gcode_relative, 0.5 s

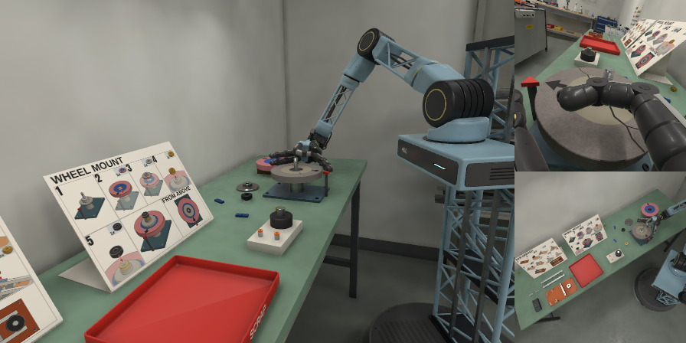R 483 -286 116, 41 90 -14, 91 -38 17, 152, tips 0 -116 161, 30 -25 119, 0 126 156, -30 119 162. Camera 636 943 439, 2 -96 -27, -100 0 -6

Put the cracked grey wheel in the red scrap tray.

G91 G1 X2.4 Y-7.5 Z-32.1 A-0.2 B-0.1 C0.0 S152.3
